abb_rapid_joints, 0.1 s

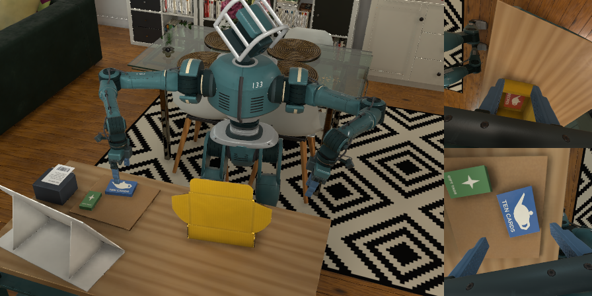R joints 100 81 -105 108 90 -84 -63, 395 -413 107, 1 0 -100, -100 -1 -1, 104. L joints 103 58 -95 89 111 -88 -59, 491 285 211, 0 -27 -96, 100 -2 0, 45. Torso joints 420. Base. Camera 1765 191 1252, -81 -13 -58, -17 99 1
T_ROB_R: MoveAbsJ [100.2,80.9,-104.9,108.4,89.7,-84.5,-63.2], vmax, fine, tool0;
T_ROB_R: g_MoveTo 104.4;
T_ROB_L: MoveAbsJ [103.3,57.9,-94.9,89.4,110.6,-88.1,-59.2], vmax, fine, tool0;
T_ROB_L: g_MoveTo 45.5;
Set_torso [419.7];
Set_base [0.0,0.0,0.0];

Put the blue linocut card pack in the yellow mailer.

T_ROB_R: MoveAbsJ [99.8,83.3,-104.7,108.3,89.2,-84.7,-65.7], vmax, fine, tool0;
T_ROB_L: MoveAbsJ [103.3,57.9,-95.0,89.2,110.6,-88.1,-59.3], vmax, fine, tool0;
Set_base [0.0,0.1,0.0];
